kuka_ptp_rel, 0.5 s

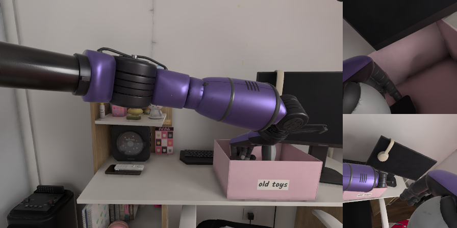R joints 129 20 -78 106 -90 101 -95, 607 -22 1309, 0 0 -100, 100 0 0, 168, tips 26 -19 216, 37 182 218, 7 183 219, -22 184 213, -49 181 180. L joints 90 4 -100 45 56 -85 101, 1031 194 779, 0 1 -100, -57 -82 -1, 47, tips 26 -30 218, 26 -130 219, 11 -77 122, -17 -71 110, -38 -70 98. Torso joints 382. Camera 325 -32 1164, 69 70 -18, 72 -70 1

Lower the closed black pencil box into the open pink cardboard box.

R: PTP_REL {A1 -0.09, A2 0.01, A3 -0.06, A4 0.10, A5 -0.05, A6 -0.05, A7 0.08}
L: PTP_REL {A1 3.47, A2 0.98, A3 -0.10, A4 2.41, A5 2.27, A6 -2.46, A7 -0.59}
L: GRIP(43.9)
L: SET_thumb({thumb_x 0.0, thumb_y -4.5, thumb_z -0.2})
L: SET_middle({middle_x 0.3, middle_y 0.9, middle_z 3.2})
L: SET_ring({ring_x -0.1, ring_y -0.5, ring_z 3.4})
L: SET_little({little_x 1.4, little_y 0.2, little_z 5.5})
SET_torso({t1 1.2})
